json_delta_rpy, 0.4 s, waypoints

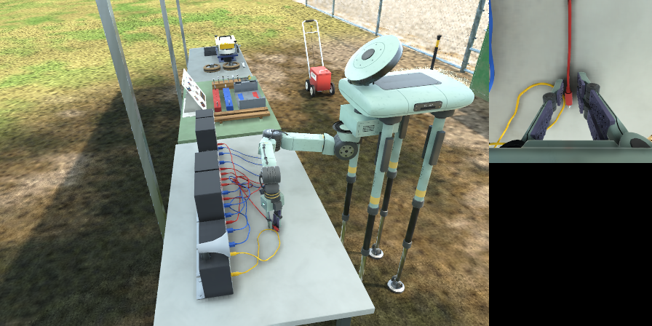R 648 309 839, -1 2 -100, -93 -38 0, 23. Base. Camera 831 1345 1808, -7 -85 -53, -99 12 -7

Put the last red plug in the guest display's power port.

{"arm": {"position": {"x": -4.8, "y": 11.8, "z": 0.0}, "rotation": {"roll": 3.0, "pitch": 1.0, "yaw": -0.2}}}
